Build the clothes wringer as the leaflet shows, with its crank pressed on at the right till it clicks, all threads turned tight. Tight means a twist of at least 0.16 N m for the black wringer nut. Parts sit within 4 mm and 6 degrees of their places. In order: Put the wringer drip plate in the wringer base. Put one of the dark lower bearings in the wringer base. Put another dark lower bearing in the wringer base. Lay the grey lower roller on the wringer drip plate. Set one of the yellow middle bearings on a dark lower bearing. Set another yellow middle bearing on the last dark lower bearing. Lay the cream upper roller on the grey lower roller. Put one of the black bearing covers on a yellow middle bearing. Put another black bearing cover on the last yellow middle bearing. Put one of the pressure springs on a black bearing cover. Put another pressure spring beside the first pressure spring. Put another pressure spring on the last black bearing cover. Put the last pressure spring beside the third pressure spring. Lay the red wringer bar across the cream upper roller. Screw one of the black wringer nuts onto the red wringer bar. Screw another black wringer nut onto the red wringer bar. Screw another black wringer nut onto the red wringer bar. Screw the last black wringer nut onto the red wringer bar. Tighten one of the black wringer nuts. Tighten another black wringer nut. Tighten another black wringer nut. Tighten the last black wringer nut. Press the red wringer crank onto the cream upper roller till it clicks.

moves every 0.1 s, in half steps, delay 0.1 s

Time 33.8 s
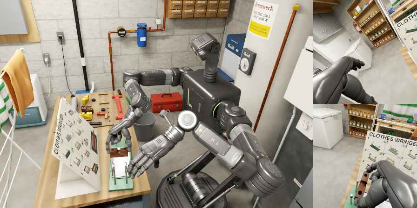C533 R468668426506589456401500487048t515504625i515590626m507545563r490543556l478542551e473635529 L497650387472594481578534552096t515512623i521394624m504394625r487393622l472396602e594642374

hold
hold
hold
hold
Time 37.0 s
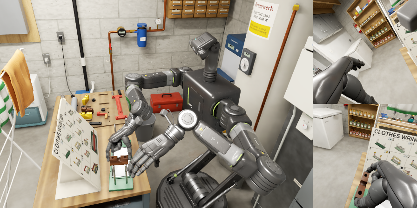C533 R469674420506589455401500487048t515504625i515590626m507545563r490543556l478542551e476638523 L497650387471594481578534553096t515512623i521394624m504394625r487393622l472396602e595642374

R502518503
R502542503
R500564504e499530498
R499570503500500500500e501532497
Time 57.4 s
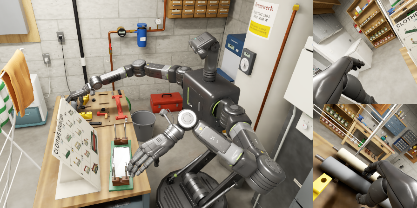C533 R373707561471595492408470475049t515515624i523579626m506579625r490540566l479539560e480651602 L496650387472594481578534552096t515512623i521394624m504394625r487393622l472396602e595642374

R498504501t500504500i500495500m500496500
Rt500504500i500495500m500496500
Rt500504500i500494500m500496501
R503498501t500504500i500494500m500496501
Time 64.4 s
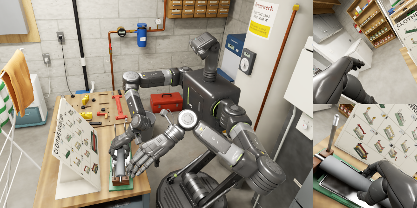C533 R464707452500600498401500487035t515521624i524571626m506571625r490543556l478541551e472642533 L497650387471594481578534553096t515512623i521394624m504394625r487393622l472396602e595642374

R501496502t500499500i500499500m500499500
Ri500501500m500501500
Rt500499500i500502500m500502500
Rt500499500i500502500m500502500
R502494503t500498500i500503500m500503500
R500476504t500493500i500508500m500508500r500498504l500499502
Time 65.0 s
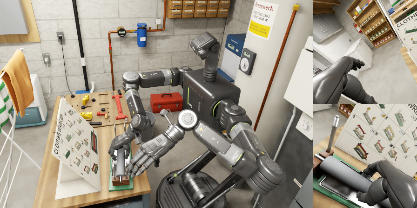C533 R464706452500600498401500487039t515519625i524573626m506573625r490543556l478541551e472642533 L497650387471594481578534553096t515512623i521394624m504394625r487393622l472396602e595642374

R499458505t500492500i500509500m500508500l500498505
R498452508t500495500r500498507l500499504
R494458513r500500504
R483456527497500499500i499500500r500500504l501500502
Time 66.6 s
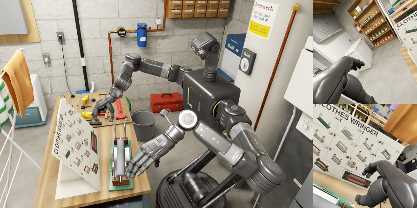C533 R440673485503598483401500485055t515512625i523581626m506581625r490540566l479539560e470630575 L497650387471594481578534553096t515512623i521394624m504394625r487393622l472396602e595642374

R443528587488498500500
R439530591487498498500
R438528590487498498500
R438528590489500497500
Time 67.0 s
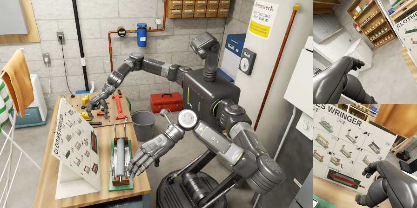C533 R426679504504596474401500483055t515512625i523581626m506581625r490540566l479539560e476637596 L497650387471594481578534552096t515512623i521394624m504394625r487393622l472396602e595642374

R438530590489500497500
R438530590487498498500e531518551
R439530589488498500500
R438528590488498500500
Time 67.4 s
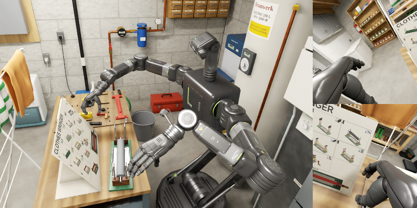C533 R415685519506594467402500482055t515512625i523581626m506581625r490540566l479539560e481641604 L497650387471594481578534552096t515512623i521394624m504394625r487393622l472396602e595642374

R438530587489500497500
R440526586489500497500
R446526577490498499500
R457520564491498501500
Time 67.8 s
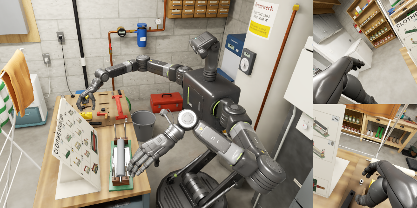C533 R401692539508591459402500481055t515512625i523581626m506581625r490540566l479539560e485646609 L497650387472594481578534552096t515512623i521394624m504394625r487393622l472396602e595641374

R469514545
R484504524498500501500
hold
hold
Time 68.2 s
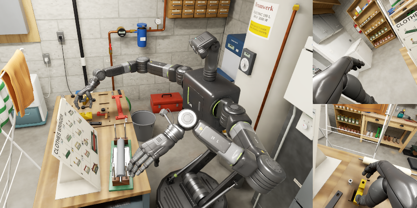C533 R396694545508590456402500481055t515512625i523581626m506581625r490540566l479539560e484648609 L497650387472594481578534552096t515512623i521394624m504394625r487393622l472396602e595641374

R504498500500500500500
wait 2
Ri500502500m500499500
Rt500494501i498508501m500489495
Rt500486500i495516500m499471479
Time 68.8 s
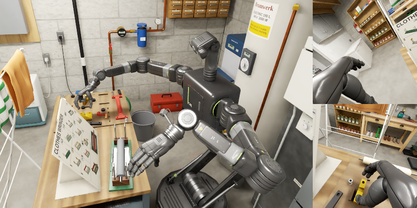C533 R396694545509590456402500481055t515512625i523582626m506581625r490540566l479539560e485648609 L497650387472594481578534552096t515512623i521394624m504394625r487393622l472396602e595641374

Rt500480499i493520498m500465460
Rt500482498i494516497m501476457
Rm501490474
hold
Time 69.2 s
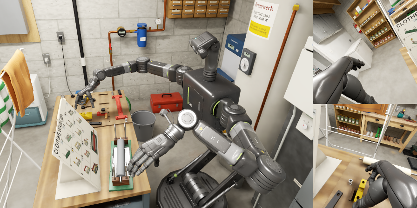C533 R396694545509590456402500481067t515492624i517603625m506545587r490540566l479539560e485648609 L497650387472594481578534552096t515512623i521394624m504394625r487393622l472396602e595641374

Rm500500495
hold
R502506499t500506501i499495501
R502524499
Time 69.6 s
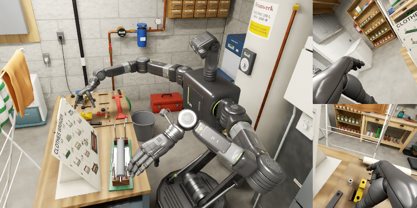C533 R396694545509590456402500481072t515488623i516606624m506544575r490540566l479539560e485648609 L497650387472594481578534552096t515512623i521394624m504394625r487393622l472396602e595641374

R502538499i500496501e499506498
R501544502i500497501
R501538502500502500500t500506500i500493500
R503534501i500494500
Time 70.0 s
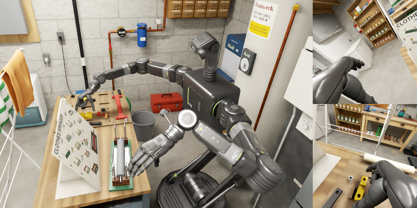C533 R396701545509590456402500480063t515494624i515600625m506544574r490540566l479539560e484649609 L497650387472594481578534552096t515512623i521394624m504394625r487393622l472396602e595642374

R502522499t500505500i500496500
R502510499t500505500i500495500
Rt500506500i500494500
Rt500506500
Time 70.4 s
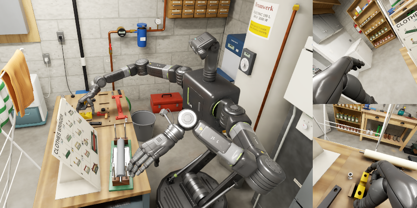C533 R396707545508590456402500481053t515501624i515593625m506544574r490540566l479539560e484651608 L497650387471594481578534552096t515512623i521394624m504394625r487393622l472396602e595642374

Rt500503500i500498500
Rt500508501i500492501m500500499r500500498l500500499
Rt501513501i501486501m500500497r500500497l500500497
Rt501515500i501484500l501500497
Rm500500497r500500497
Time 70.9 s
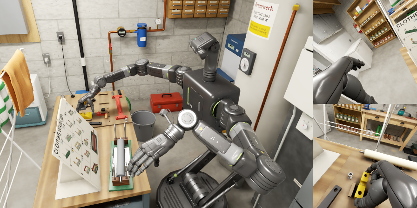C533 R396706545508590456402500481048t515504625i515590626m506544572r490540564l479539558e484651608 L497650387472594481578534552096t515512623i521394624m504394625r487393622l472396602e595642374

Rt500515500i501485500m500500497r500500497l501501497
Rm500500497
Rm500500497r500500497l500500498
R503496498m500500497r500500497l500500498
hold
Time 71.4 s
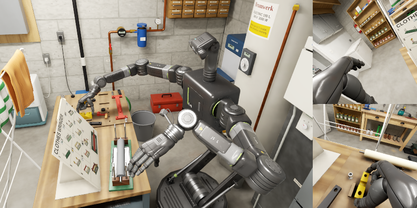C533 R396706545508590456402500481048t515504625i515589625m506544568r491540560l479540554e484651608 L497650387472594481578534552096t515512623i521394624m504394625r487393622l472396602e595642374

Rm500500497r500501498l500501498
hold
hold
R502474499m500501498r499501499l500501499
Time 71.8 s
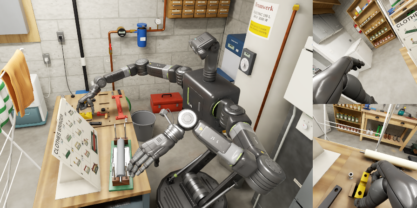C533 R396706544508590456402500481048t515504625i515589625m506544565r491541558l479540552e484651608 L497650387472594481578534552096t515512623i521394624m504394625r487393622l472396602e595642374

R507450493
R520432471
R536434448t502516500r500501499l500501499
R543432429
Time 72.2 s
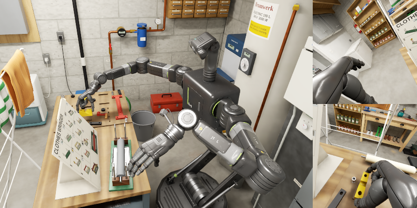C533 R399697540508590456402500481049t514504625i515589625m506545563r490541557l478541551e484648609 L497650387472594481578534552096t515512623i521394624m504394625r487393622l472396602e595642374

R548430421500502500500e493470493
R550428420e490468487
R551428422e487470482
R546440430
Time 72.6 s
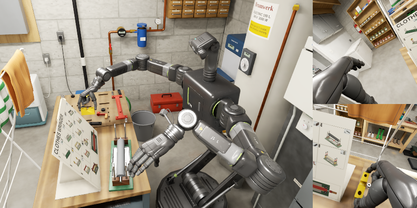C533 R408683525508590456402500482049t515504625i515589625m506545563r490542556l478542551e484643608 L497650387472594481578534553096t515512623i521394624m504394625r487393622l472396602e595642374

R538454439
R531468451
R528482457
R535488446500502500500
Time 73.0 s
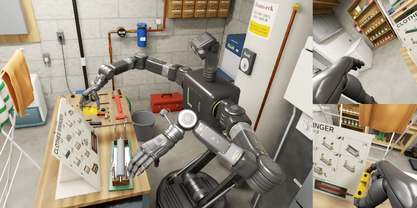C533 R416675513508590457402500482049t515504625i515589625m506545563r490542556l478542551e481639604 L497650387472594481578534553096t515512623i521394624m504394625r487393622l472396602e595642374

R547488427
R556486412e474482450
R559488405e474480446
R562488401500502500500e471482433
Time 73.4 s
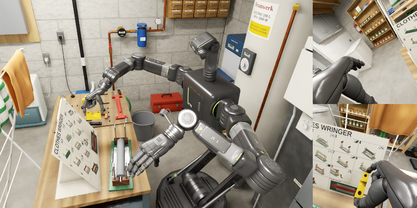C533 R427672494507590456401500483049t515504625i515589625m506545563r490542556l478542551e475636594 L497650387471594481578535552096t515512623i521394624m504394625r487393622l472396602e595642374

R562490401e471486426
R562486401e474484420
R563486403e478482415
R563486403498502501500
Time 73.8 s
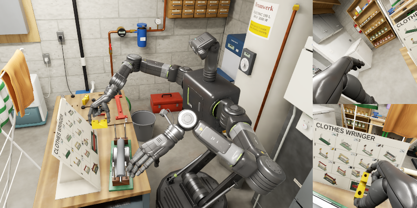C533 R438671476507590457401500484049t515504625i515589625m506545563r490542556l478542551e471633582 L497650387471594481578534553096t515512623i521394624m504394625r487393622l472396602e595642374

R561488404
R563488403
R561488404500502500500e500482400
R560488403t500515500r500501499e507480393
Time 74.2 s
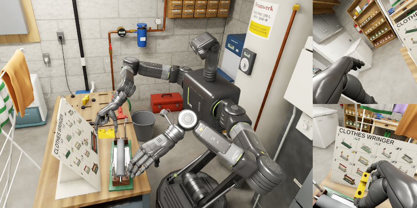C533 R450669455506590456401500485049t515504625i515589625m506545563r490542556l478542551e468631563 L497650387472594481578534553096t515512623i521394624m504394625r487393622l472396602e595642374

R559486405500502500500e514484396
R559488408e520486399
R556488415
R547490431
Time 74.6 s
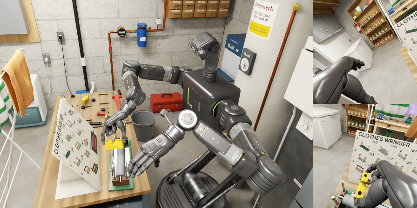C533 R463667435506590456401500487049t515504625i515589625m506545563r490543556l478542550e471627541 L497650387471594481578534553096t515512623i521394624m504394625r487393622l472396602e595642374

R534492451
R516494476
R506496494
R500498504497502499500
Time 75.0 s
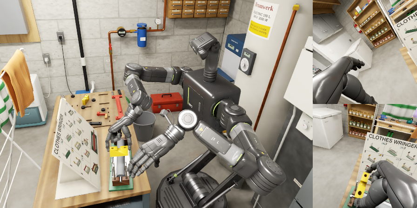C533 R468666426506590456401500487049t515504625i515589625m506545563r490543556l478542550e475627529 L497650387471594481578534553096t515512623i521394624m504394625r487393622l472396602e595642374

R502498503
R501498502500500500500
R501496502
hold
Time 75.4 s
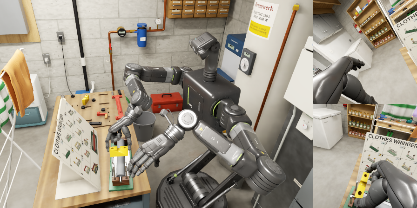C533 R468666426506590456401500487049t515504625i515589625m506545563r490543556l478542550e475627529 L497650387471594481578534553096t515512623i521394624m504394625r487393622l472396602e595642374

R503500493
R505504478
R506510471
R505514474
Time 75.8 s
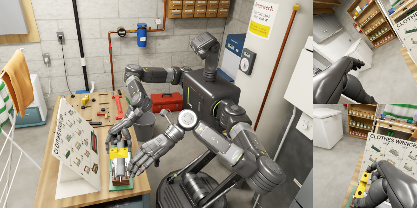C533 R469667423506590456401500487049t515504625i515589625m506545563r490543556l478542550e476627526 L497650387471594481578534553096t515512623i521394624m504394625r487393622l472396602e595642374

R502516485
R501514497e504502491
R499514503
R502512503
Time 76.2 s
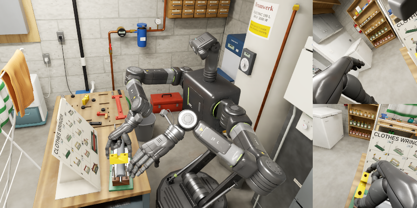C533 R469670420506590456401500487049t515504625i515589625m506545563r490543556l478542550e477629523 L497650387471594481578534553096t515512623i521394624m504394625r487393622l472396602e595642374

R502508503
hold
hold
hold
hold
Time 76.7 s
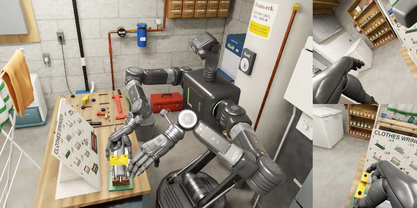C533 R469672420506590456401500487049t515504625i515589625m506545563r490543556l478542550e477630523 L497650387471594481578534553096t515512623i521394624m504394625r487393622l472396602e595642374

hold
R500498504
hold
R500498504
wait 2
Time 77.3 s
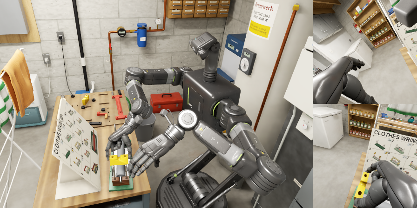C533 R469672420506590456401500487049t515504625i515589625m506545563r490543556l478542550e477630523 L497650387471594481578534553096t515512623i521394624m504394625r487393622l472396602e595642374

hold
R501518502
R501540502
R502560503
R502568503e499534494
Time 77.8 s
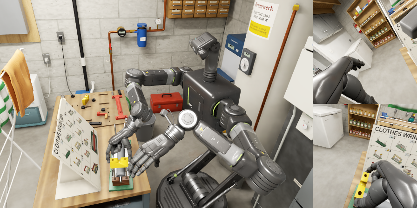C533 R469678420506590456401500487049t515504625i515589625m506545563r490543556l478542550e477632523 L497650387471594481578534553096t515512623i521394624m504394625r487393622l472396602e595642374

R501572502e500534493
R501566502
R502552503
R500534504t501512500i500489500
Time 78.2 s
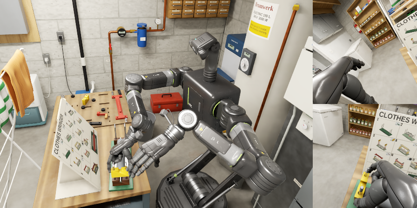C533 R469694420506590456401500487049t515504625i515589625m506545563r490543556l478542550e476641522 L497650387471594481578534553096t515512623i521394624m504394625r487393622l472396602e595642374

R501518502t500504500i500496500
R501506502t500499500i500501500
Rt500499500i500501500
Rt500498500i500502500
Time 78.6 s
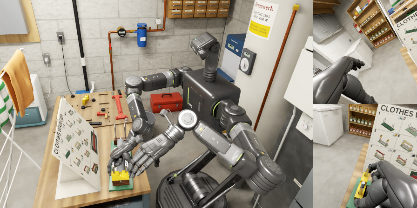C533 R469697420506590456401500487051t515502624i515591625m506545563r490543556l478542550e476643522 L497650387471594481578534553096t515512623i521394624m504394625r487393622l472396602e595642374

Rt500498500i500502500
Rt500494500i500506500m500499502r500499502l500499501
Rt500494500i500506500m500499505l501497503
Rm500498507r500499505l500499504
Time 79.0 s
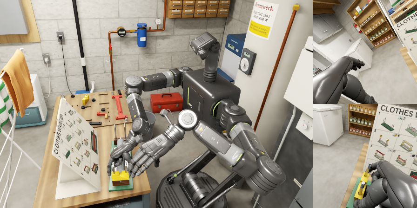C533 R469696420506590456401500487057t515498624i515596625m506544564r490542557l478542551e476643522 L497650387471594481578534553096t515512623i521394624m504394625r487393622l472396602e595642374

Rm500499507r500499504l501498504
R500486504m500500506r500499507l500499505
R500462504
R497434511500502500500m500501503r500499504l500500503e499462505
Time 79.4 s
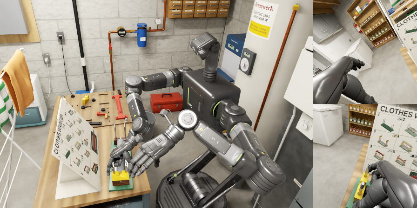C533 R469693420506590456401500487061t515495624i515598625m506543573r490540564l478539557e476642522 L497650387471594481578534553096t515512623i521394624m504394625r487393622l472396602e595642374

R493414523500506500500e497448514
R482414544500512500500m500500501l501500502e492448529
R471434567500520500500
R460464585500526500500
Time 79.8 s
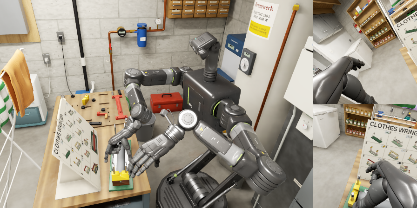C533 R466679426503590456400500493061t515495624i515598625m506544574r490540566l479539559e475634526 L497650387471594481578534553096t515512623i521394624m504394625r487393622l472396602e595642374

R456488597500528500500
R455502600500530500500e481496568
R455506603500530500500e484496566
R455506603500530500500e488494568
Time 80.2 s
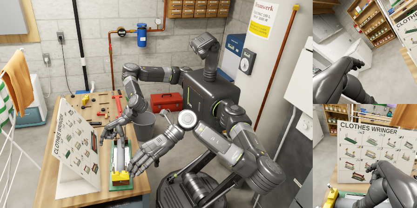C533 R456677445494589456401500514061t515495624i515598625m506544574r490540566l479539560e471631539 L497650387471594481578534552096t515512623i521394624m504394625r487393622l472396602e595642374

R453504604502530499500
R453504604502532499500
R453508604502532499500
R453508604500530500500e499500568
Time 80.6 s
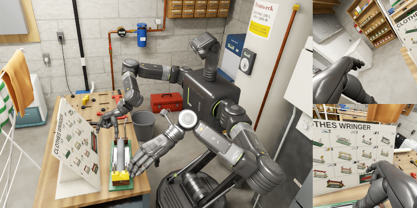C533 R445679469484590459407500538061t515495624i515598625m506544574r490540566l479539560e468632557 L497650387471594481578534553096t515512623i521394624m504394625r487393622l472396602e595642374

R453506604500530500500
R452506602500530500500
R453508604501532502500
R454510601501530502500e508508556
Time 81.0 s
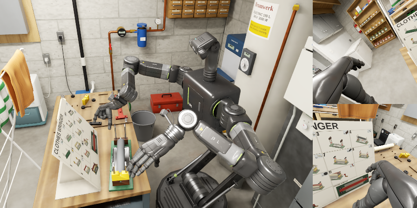C533 R436680487476589462416501555061t515495624i515598625m506544574r490540566l479539560e469632569 L497650387471594481578534553096t515512623i521394624m504394625r487393622l472396602e595642374

R454510601502530499500e511504557
R454510601500530500500e514502557
R454510601500532500500
R453512604500532500500
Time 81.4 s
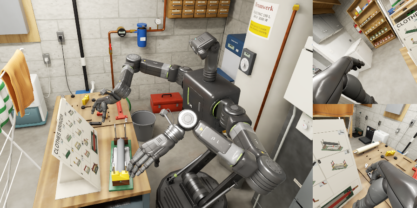C533 R426683508468589469430500571061t515495624i515598625m506544574r490540566l479539560e471634581 L497650387471594481578534553096t515512623i521394624m504394625r487393622l472396602e595642374

R452512602500532500500
R453512599501530502500e515506540
R454512601501530502500
R454510601500530500500
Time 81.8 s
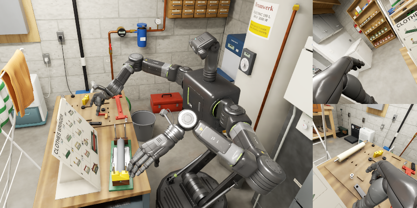C533 R415686529462590477447500585061t515495624i515598625m506544574r490540566l479539560e474636591 L497650387472594481578534553096t515512623i521394624m504394625r487393622l472396602e595642374

R454512601500532500500
R452510602500532500500e511504522
R453510599500530500500
R454510601500530500500
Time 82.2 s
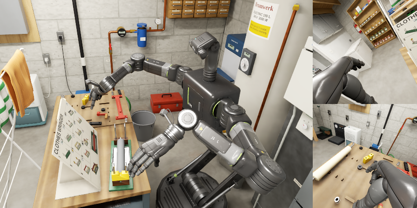C533 R405688550458590485468500595061t515495624i515598625m506544574r490540566l479539560e477638597 L497650387471594481578534552096t515512623i521394624m504394625r487393622l472396602e595642374

R454512598501530502500
R453510599501530502500
R453510599500530500500e497502495
R454510598500530500500
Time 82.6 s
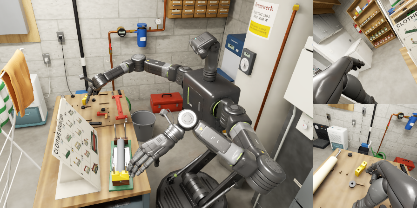C533 R395691571456590495488500599061t515495624i515598625m506544574r490540566l479539560e478640599 L497650387472594481578534552096t515512623i521394624m504394625r487393622l472396602e595642374

R456508593501530502500
R463508581501526502500
R471504560501520502500
R483502538501512502500
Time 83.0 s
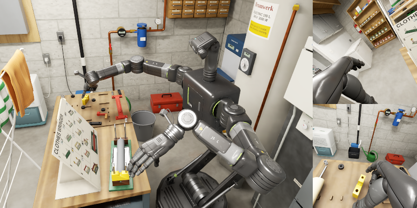C533 R386694589456590503508500600061t515495624i515598625m506544574r490540566l479539560e476642596 L497650387472594481578534552096t515512623i521394624m504394625r487393622l472396602e595642374

hold
R500496504
hold
hold
R502498499
